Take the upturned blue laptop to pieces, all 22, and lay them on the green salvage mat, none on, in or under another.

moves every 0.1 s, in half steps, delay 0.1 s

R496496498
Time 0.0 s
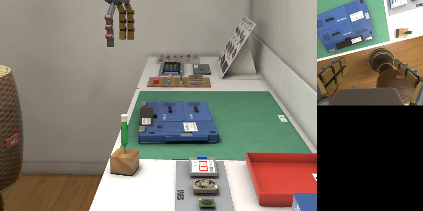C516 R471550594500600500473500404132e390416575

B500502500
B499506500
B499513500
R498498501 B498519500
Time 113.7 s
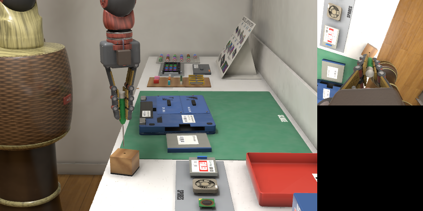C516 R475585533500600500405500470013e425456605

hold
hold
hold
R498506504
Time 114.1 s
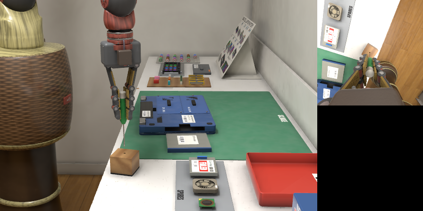C516 R475585533500600500405500470013e425456605

R498516504
R498520504
R498516501
R498514501
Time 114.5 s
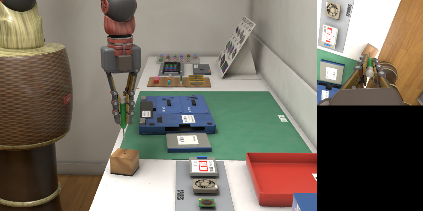C516 R475588533500600500405500470013e425458605

R500512503
R500506503
hold
hold
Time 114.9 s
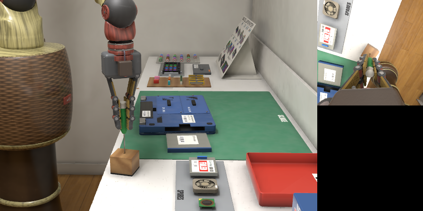C516 R475591533500600500405500470013e426459604

hold
hold
hold
R497494503
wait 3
R500514503
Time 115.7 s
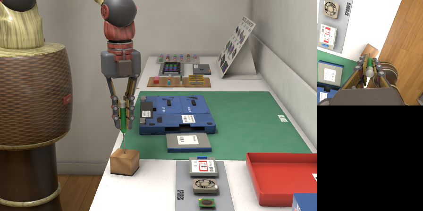C516 R475591533500600500405500470013e426459604

R500532503
R498540504
R498532501
R497520503
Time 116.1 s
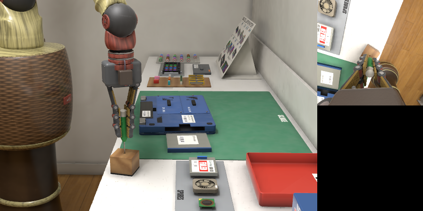C516 R475598533500600500405500470013e427463602

R497510503500500500525
hold
hold
hold
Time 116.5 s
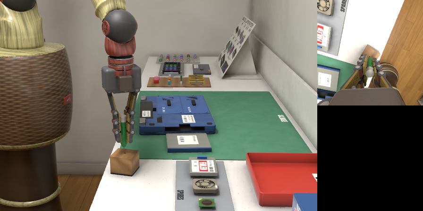C516 R475601533500600501405500470013e428465601

hold
hold
hold
hold
